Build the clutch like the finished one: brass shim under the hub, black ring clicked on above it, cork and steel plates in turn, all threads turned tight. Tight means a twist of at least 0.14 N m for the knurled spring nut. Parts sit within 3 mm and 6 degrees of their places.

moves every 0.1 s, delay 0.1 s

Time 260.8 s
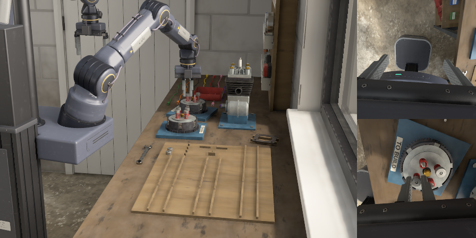C518 R507645775500600500600500502018e475550713 L410596750500600500594500467110e342515718

R499499499500552499500
R499499499500552500500
R499499499500552500500
R499499499500552500500
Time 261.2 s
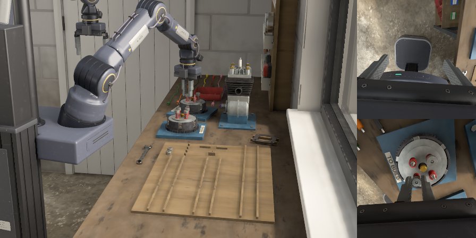C518 R507645775500600500579500439018e472549715 L410596750500600500594500467110e342515718

R499499499500553500500
R499499499500552499500
R499499499500553499500
R499499499500552500500
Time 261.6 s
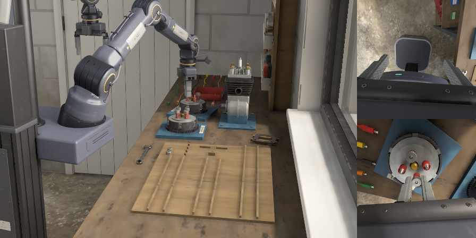C518 R507645775500600500515500401018e467548718 L410596750500600500594500467110e342515718

R499499499500553500500
R499499499500553500500
R499499499500552500500
R499499499500552500500
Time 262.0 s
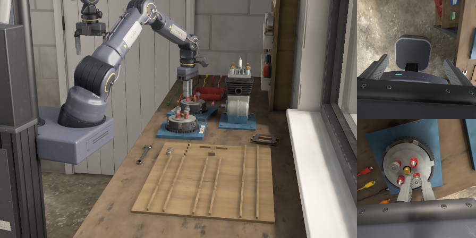C518 R507645775500600500442500418018e463549722 L410596750500600500594500467110e342515718

R499499499500552499500
R499499499500549499500
R499499500500531500500
hold
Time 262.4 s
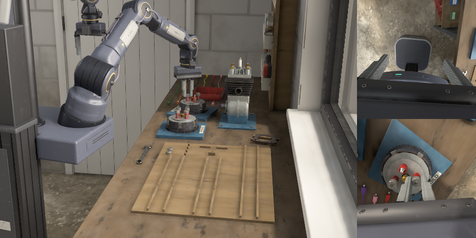C518 R507645775500600500402500479018e458550725 L410596750500600500594500467110e342515718

hold
hold
R499499499500500499510
R499499499500500499507
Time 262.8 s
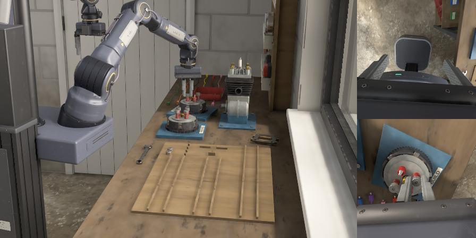C518 R507645775500600500401500489018e458551725 L410596750500600500594500467110e342515718

hold
hold
hold
hold
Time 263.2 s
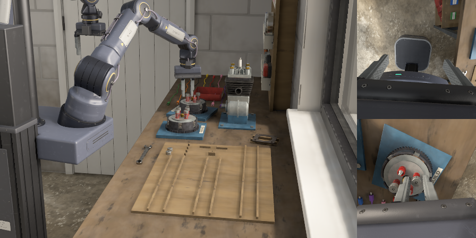C518 R507645775501600500401501489025e457550725 L410596750500600500594500467110e342515718

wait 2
R499490499
R499483496500498500504
R496483480501487500500
R493488461500475500500
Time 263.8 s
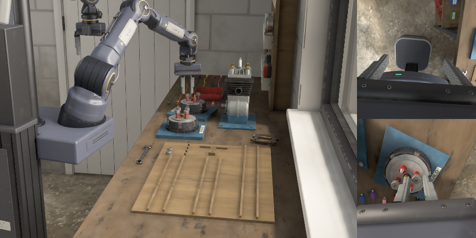C518 R507640774501600500401501486025e457548724 L410596750500600500594500467110e342515718

R492492449500467500500
R491496446500463500500
R491499446500461500500
R491499445499459500500
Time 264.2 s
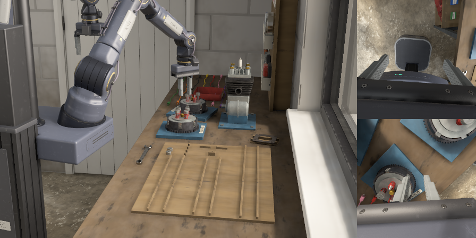C518 R504638753501600501420501441029e458534711 L410596750500600500594500467110e342515718

R490500446499458500500
R490501445499455500500
R491501446500455500500
R491501445500454501500
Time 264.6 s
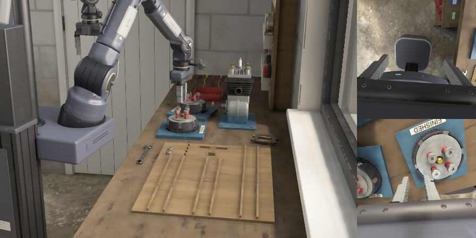C518 R501639730501600501470501405029e461525692 L410596750500600500594500467110e342515719

R490502445499453500500
R490502446499454500500
R490503446499454500500
R491504445500454500500
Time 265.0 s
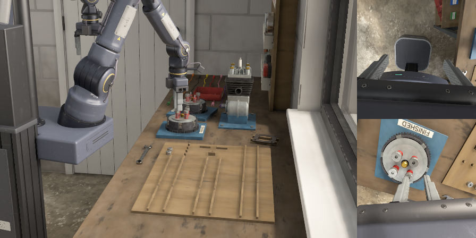C518 R497640707500600501537501407029e463520674 L410596750500600500594500467110e342515719

R491506446500456500500
R491508445499456500500
R491511447499457499500
R491515449500459500500
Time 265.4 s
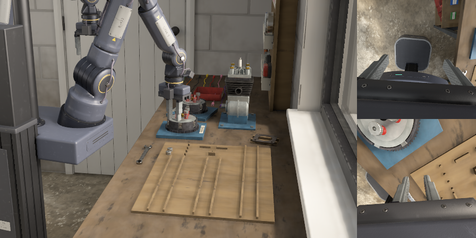C518 R494643684500600501585500448029e461518660 L410596750500600500594500467110e342515719

R491520453500462500500
R493525458499465499500
R495526472499473499500
R496524484499480500500
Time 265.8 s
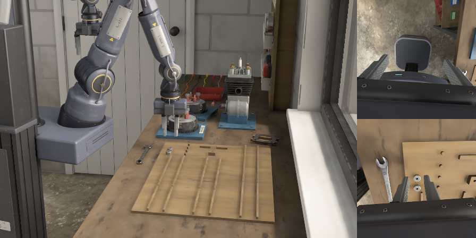C518 R491652665500600500600500498029e464519658 L410596750500600500594500467110e342515719

R498514493500489500500
hold
hold
R499499500
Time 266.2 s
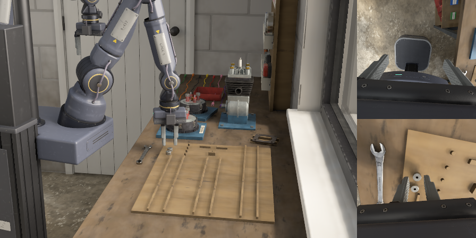C518 R490658663500600501599500511029e472523659 L411596750500600500594500467110e342515719

hold
R500503499
R500506499
R500509499
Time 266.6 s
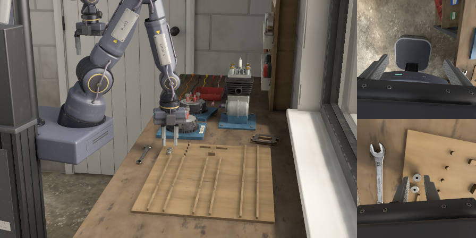C518 R490659663500600500599500511029e472523659 L410596750500600500594500467110e342515719

R499510500
R499509500
R499506500
R499502499
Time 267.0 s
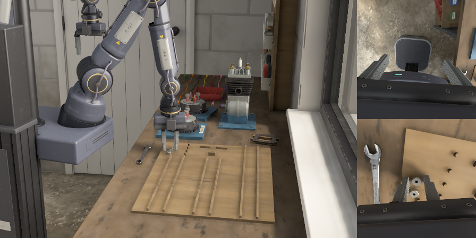C518 R491663663500600500599500511029e477527661 L411596750500600500594500467110e342515719

R499500499
hold
R499499500500500500481
hold
hold
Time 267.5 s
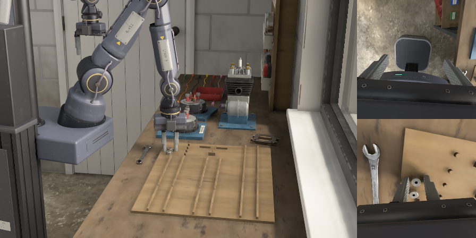C518 R491663663500600500599500511029e478527661 L410596750500600500594500467110e342515719

hold
hold
hold
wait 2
R499490499
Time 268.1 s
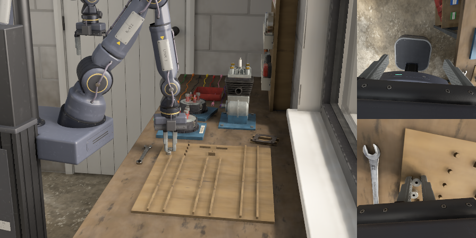C518 R491663663500600500599500511018e478527661 L410596750500600500594500467110e342515719

R499479501500499500500
R501467510500492500500
R503462521500484500500
R507466533500480500500
